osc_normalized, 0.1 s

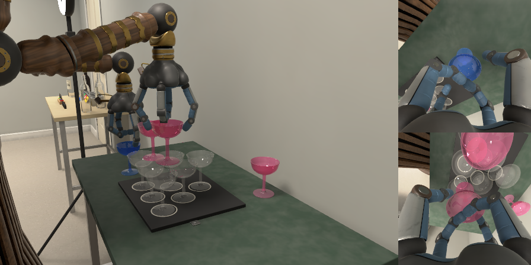R 410 -127 268, 0 -1 -100, 86 -50 0, 84, tips 0 -49 178, 8 0 149, 1 55 180, -8 0 148. L 392 233 142, 0 0 -100, -13 99 0, 116, tips 0 68 179, 8 0 148, 0 -68 179, -8 0 149. Base. Camera 78 -973 486, 44 86 -26, 89 -46 -1

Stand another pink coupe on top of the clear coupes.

[0.009, 0.061, -0.002, 0.000, 0.000, 0.000, 0.29, 0.000, 0.000, 0.000, 0.000, 0.000, 0.000, 0.000, 0.000, 0.000, 0.000, 0.000, 0.000, 0.000, 0.000, 0.000, 0.000, 0.000, 0.000, -0.18, 0.000, 0.000, 0.000, 0.000, 0.000, 0.000, 0.000, 0.000, 0.000, 0.000, 0.000, 0.000, 0.000, 0.000, 0.000]
